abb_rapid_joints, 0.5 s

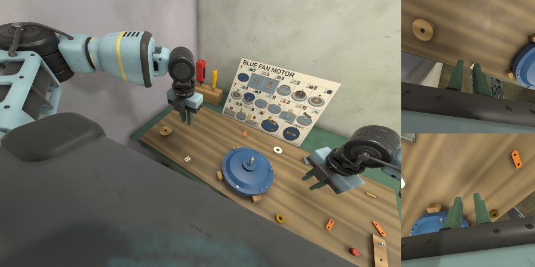R joints 98 45 -97 110 -96 81 -69, 433 -199 115, 0 2 -100, -72 -70 -1, 22. L joints 118 53 -108 112 96 -81 56, 432 260 188, 0 1 -100, -2 -100 -1, 18. Torso joints 494. Base. Camera 113 36 573, 57 29 -77, 46 -89 0
T_ROB_R: MoveAbsJ [98.4,45.1,-96.6,109.7,-96.2,80.8,-69.0], vmax, fine, tool0;
T_ROB_R: g_MoveTo 21.9;
T_ROB_L: MoveAbsJ [117.7,52.5,-108.2,112.0,95.6,-81.1,56.5], vmax, fine, tool0;
T_ROB_L: g_MoveTo 17.9;
Set_torso [493.9];
Set_base [0.0,0.0,0.0];

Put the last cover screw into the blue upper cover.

T_ROB_R: MoveAbsJ [97.7,62.0,-97.1,113.8,-96.6,79.8,-102.6], vmax, fine, tool0;
T_ROB_L: MoveAbsJ [117.8,52.5,-108.2,112.1,95.6,-81.1,56.5], vmax, fine, tool0;
